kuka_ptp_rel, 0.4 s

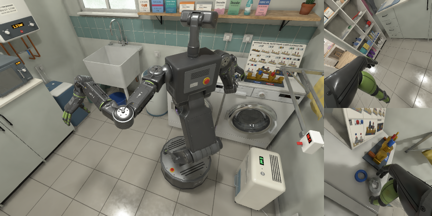R joints -5 28 43 101 -16 -113 79, 197 -629 869, -1 -1 -100, -64 -76 2, 67, tips 15 6 124, 24 89 125, 6 87 126, -10 40 64, -21 39 58. L joints 100 134 -82 111 52 -98 72, 75 698 1084, 0 -1 -100, 24 -97 1, 96, tips 15 12 123, 21 -106 124, 4 -106 125, -13 -107 122, -28 -104 102. Torso joints 472. Base. Camera -689 468 1700, 68 -25 -68, -39 -92 -5

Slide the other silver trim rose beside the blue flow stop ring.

R: PTP_REL {A1 -1.54, A2 0.96, A3 1.07, A4 3.83, A5 2.07, A6 -0.38, A7 -4.38}
R: GRIP(66.2)
R: SET_index({index_x -0.2, index_y -1.2, index_z -0.2})
R: SET_middle({middle_x 1.0, middle_y -0.3, middle_z 0.0})
R: SET_ring({ring_x 0.1, ring_y 1.0, ring_z 2.0})
R: SET_little({little_x -0.5, little_y 0.0, little_z 1.0})
